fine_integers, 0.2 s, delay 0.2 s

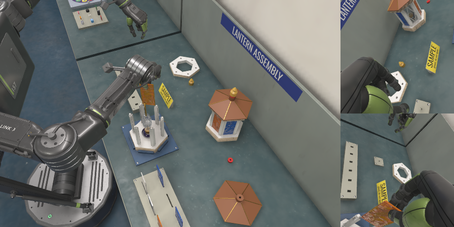R 524 -1 1041, 1 7 -100, 22 97 7, 0, tips 15 41 124, 23 54 125, 6 54 125, -10 42 56, -22 42 51. L 500 340 1011, 0 0 -100, -87 50 0, 12, tips 15 -27 125, 15 -66 125, 6 -43 74, -10 -40 66, -22 -39 59. Base. Camera 547 -664 1731, 6 60 -80, 100 -10 0
52386,-124,104121,3499,31130,1063,0,1494,4054,12411,2315,5404,12516,628,5351,12487,-1008,4234,5609,-2176,4168,5067,49966,33984,101117,-15703,27197,-57,1241,1507,-2742,12461,1513,-6642,12529,607,-4325,7421,-974,-4011,6561,-2156,-3929,5930,0,0,0

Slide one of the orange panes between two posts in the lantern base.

52426,-215,102801,3406,31139,1184,0,1612,5371,11938,2192,4792,12292,534,4712,12132,-1056,4184,5674,-2137,4169,5061,49991,33967,101118,-15702,27194,-49,1205,1555,-2789,12454,1515,-6654,12545,598,-4342,7450,-975,-4015,6576,-2140,-3929,5934,-7,10,1
